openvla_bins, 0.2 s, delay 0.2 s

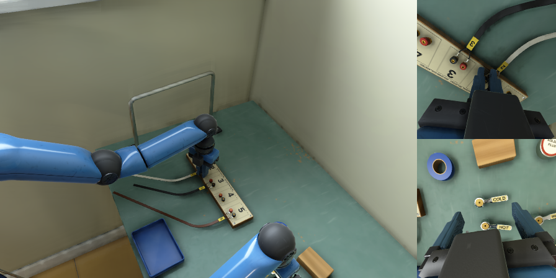R 186 341 802, 20 58 79, 57 59 -58, 94. L -21 119 1096, -5 71 70, -83 -42 37, 11. Camera 888, 5 -71 -70

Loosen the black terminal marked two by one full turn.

128 128 128 128 128 128 255 132 129 128 132 64 66 0
